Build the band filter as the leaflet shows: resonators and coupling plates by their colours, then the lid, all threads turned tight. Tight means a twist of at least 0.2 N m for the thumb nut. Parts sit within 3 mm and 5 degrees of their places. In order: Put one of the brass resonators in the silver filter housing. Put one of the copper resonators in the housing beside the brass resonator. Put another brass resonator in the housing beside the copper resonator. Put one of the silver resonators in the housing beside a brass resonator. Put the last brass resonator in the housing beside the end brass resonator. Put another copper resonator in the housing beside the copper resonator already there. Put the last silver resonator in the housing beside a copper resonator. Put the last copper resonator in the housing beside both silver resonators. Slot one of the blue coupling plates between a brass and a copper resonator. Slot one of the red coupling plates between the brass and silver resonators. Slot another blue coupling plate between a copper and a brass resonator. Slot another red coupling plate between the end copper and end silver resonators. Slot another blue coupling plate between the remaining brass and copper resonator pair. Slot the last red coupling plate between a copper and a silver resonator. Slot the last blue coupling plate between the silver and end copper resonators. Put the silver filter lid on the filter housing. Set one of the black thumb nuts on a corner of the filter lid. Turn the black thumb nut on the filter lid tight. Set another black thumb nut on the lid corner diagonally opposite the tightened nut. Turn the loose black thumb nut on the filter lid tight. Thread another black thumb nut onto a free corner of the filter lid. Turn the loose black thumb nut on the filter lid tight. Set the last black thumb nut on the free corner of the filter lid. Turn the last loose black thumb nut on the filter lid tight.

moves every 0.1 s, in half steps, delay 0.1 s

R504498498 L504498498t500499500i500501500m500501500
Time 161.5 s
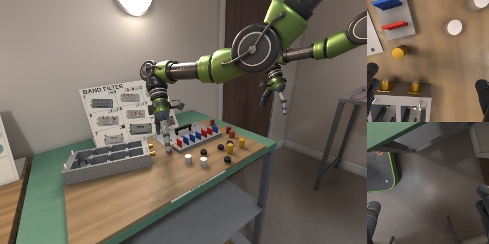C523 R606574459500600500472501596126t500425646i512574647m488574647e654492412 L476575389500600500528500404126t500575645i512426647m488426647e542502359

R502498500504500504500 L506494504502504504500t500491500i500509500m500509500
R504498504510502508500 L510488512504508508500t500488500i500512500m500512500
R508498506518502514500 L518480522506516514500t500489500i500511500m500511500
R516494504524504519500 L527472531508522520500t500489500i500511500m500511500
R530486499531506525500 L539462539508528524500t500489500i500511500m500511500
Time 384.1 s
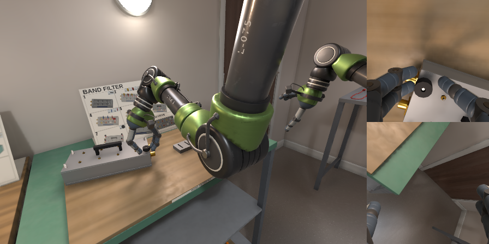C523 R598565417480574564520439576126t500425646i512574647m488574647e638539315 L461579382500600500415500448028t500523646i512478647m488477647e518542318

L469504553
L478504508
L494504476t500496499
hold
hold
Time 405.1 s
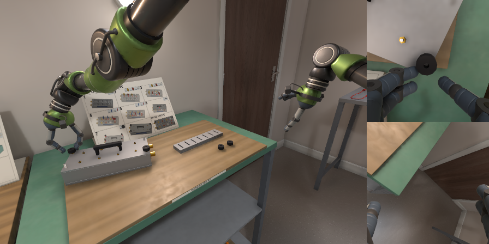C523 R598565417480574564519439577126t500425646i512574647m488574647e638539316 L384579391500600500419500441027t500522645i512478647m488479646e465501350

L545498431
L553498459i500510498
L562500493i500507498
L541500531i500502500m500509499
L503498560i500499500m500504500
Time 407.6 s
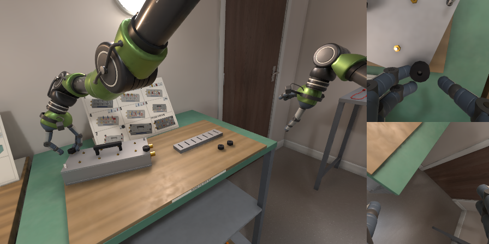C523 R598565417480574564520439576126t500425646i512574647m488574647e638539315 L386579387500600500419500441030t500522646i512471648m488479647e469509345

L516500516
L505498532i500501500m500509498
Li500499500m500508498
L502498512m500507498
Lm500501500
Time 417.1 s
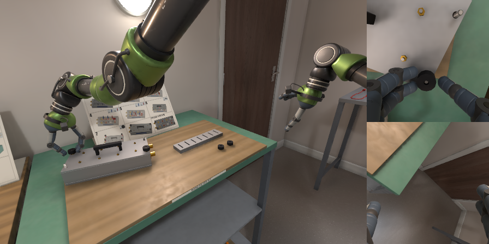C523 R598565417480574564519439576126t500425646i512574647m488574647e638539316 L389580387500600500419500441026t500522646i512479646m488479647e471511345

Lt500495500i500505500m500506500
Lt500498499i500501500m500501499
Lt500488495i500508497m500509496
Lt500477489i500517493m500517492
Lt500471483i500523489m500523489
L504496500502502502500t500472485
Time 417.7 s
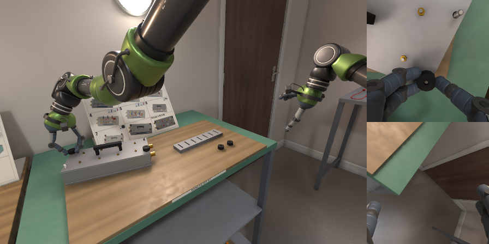C523 R598565417480574564519439576126t500425646i512574647m488574647e638539316 L389580387500600500419500441017t500517645i512483646m488484646e471511345

L504496500502516502500m500523490
L504496500500530502500
L504496500500542500500
L504496500500548500500
L504496500500550502500
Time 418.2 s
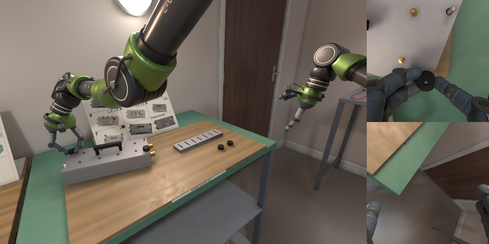C523 R598565417480574564519439576126t500425646i512574647m488574647e638539316 L389580387500600500413500451014t500515644i512483646m488485646e473514343

L504496500500552502500
L504496500500552502500
L504496500500552500500
L504496500500552500500
L504496500500550502500
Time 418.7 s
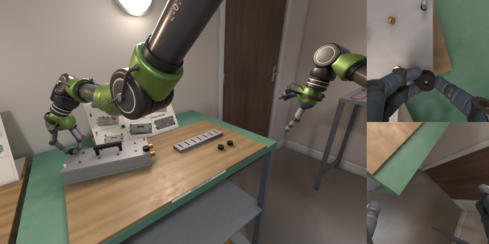C523 R598565417480574564519439576126t500425646i512574647m488574647e638539316 L389580388500600500402500480013t500515644i512484645m488486646e476520339

L504496498500542502500m500520491
L504496498500532502500
L502496498500526500500
L504496498500522500500
L504496498500520500500
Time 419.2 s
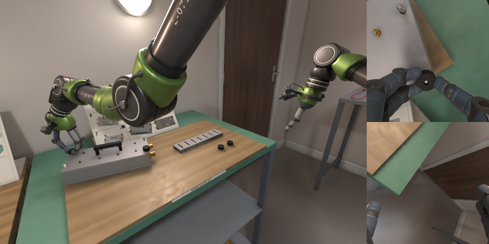C523 R598565417480574564519439576126t500425646i512574647m488574647e638539316 L389580388500600500400500510013t500515644i512483646m488487646e477522336

L504496498500518502500
L502496498500518500500
L502496498500518500500
L502496498500520500500
L504496498500520502500
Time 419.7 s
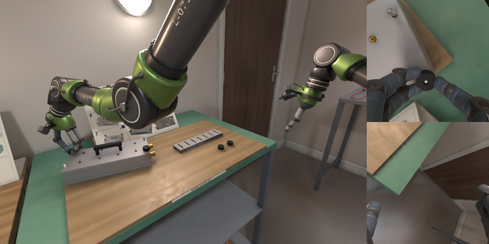C523 R598565417480574564519439576126t500425646i512574647m488574647e638539316 L389580388500600500402500521013t500515644i512483646m488487645e478523335

L504496498500520502500
L502496498500500500500
hold
hold
hold
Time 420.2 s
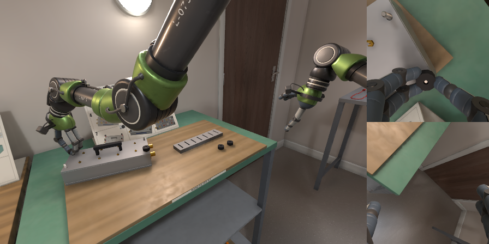C523 R598565417480574564519439576126t500425646i512574647m488574647e638539316 L389580388500600500404500528013t500515644i512483646m488487645e478523335

hold
Lt500475487m500518492
Lt500487495i500511497m500509497
Lt500501500i500500501m500500501
Lt500502500i500499500m500499500
L502498498t500503499i500498499m500497499
Lt500503500i500497499m500496499
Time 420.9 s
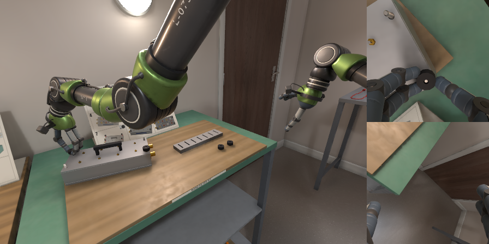C523 R598565417480574564520439576126t500425646i512574647m488574647e638539316 L389580388500600500403500526017t500518645i512481646m488486646e478523335

Lt500506500i500494500m500491500
Lt500506501i500493501m500490501
Li500497501m500491501
Lm500497501
hold
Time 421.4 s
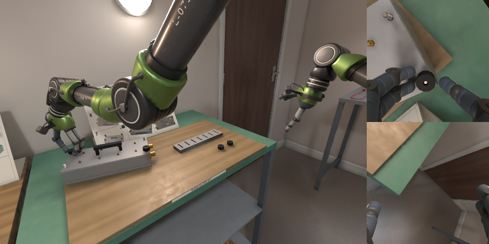C523 R598565417480574564519439576126t500425646i512574647m488574647e638539316 L389580388500600500403500526032t500524645i512475647m488475646e478523335

L504484500m500501500
L504464500
L518442500
L538426501t500501501
L574430506
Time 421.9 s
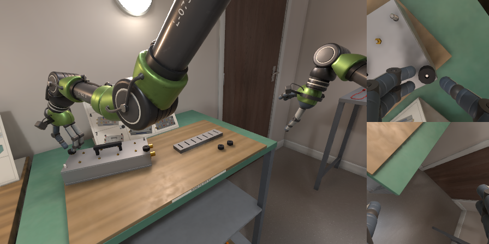C523 R598565417480574564519439576126t500425646i512574647m488574647e638539316 L390575388500600500403500526032t500525645i512475647m488475647e478523335

L608446510t500501500
L634466513
L646482515
L652492515
L654498515
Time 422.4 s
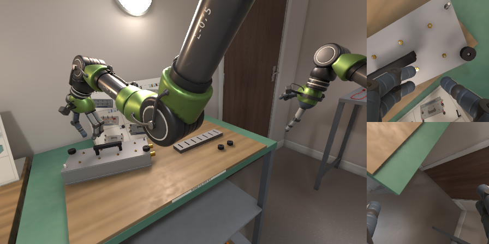C523 R598565417480574564520439576126t500425646i512574647m488574647e638539316 L409566391499600500403499526033t500526645i512475647m488475647e491531332

L654500513
L652500513
L652498513500498498500
L652498515
L652498515
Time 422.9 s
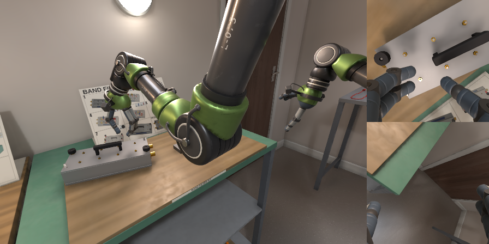C523 R598565417480574564520439576126t500425646i512574647m488574647e638539316 L442566394499600500403499526033t500526645i512475647m488475647e508539326

L652500515
L652500515
L652500515
L652500515
L652500513
